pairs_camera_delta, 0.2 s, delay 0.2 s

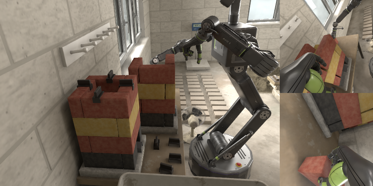R 40 -60 1761, -39 80 46, -17 43 -89, 31, tips 15 14 124, 15 78 125, 6 43 72, -10 40 64, -21 40 58. L 283 -180 1125, 7 89 45, 60 32 -73, 44, tips 15 -7 124, 15 -87 125, 6 -43 74, -10 -40 66, -21 -39 59. Base. Camera 813, -7 -89 -44

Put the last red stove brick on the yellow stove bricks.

R: position x=+15 y=-5 z=-5 grip=-15 thumb thumb_x=+3 thumb_y=+32 thumb_z=-8 index index_x=+4 index_y=-31 index_z=-8 middle middle_x=+0 middle_y=+0 middle_z=-5 ring ring_x=+0 ring_y=+0 ring_z=-4 little little_x=+1 little_y=+0 little_z=-3 | L: position x=-1 y=+0 z=+1 grip=+1 thumb thumb_x=+0 thumb_y=+0 thumb_z=+0 index index_x=+1 index_y=-1 index_z=+0 middle middle_x=+0 middle_y=+0 middle_z=+0 ring ring_x=+0 ring_y=+0 ring_z=+0 little little_x=+0 little_y=+0 little_z=+0
